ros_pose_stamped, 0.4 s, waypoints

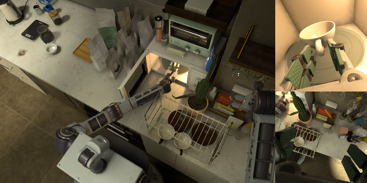R 509 -434 611, 34 9 -94, 7 -100 -7, 112. L 899 63 72, 94 17 -31, 18 -98 0, 39. Camera 28 -330 1460, 35 33 -87, 51 -85 -12
right_pose: {position: {x: 0.5091, y: -0.4342, z: 0.6113}, orientation: {x: -0.984, y: -0.028, z: -0.172, w: 0.040}}
right_gripper: {position: 0.1119}
left_pose: {position: {x: 0.8986, y: 0.0635, z: 0.0717}, orientation: {x: -0.805, y: -0.072, z: -0.586, w: 0.051}}
left_gripper: {position: 0.0395}

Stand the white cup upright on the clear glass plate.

left_pose: {position: {x: 0.8612, y: 0.0658, z: 0.0805}, orientation: {x: -0.805, y: -0.057, z: -0.590, w: 0.038}}
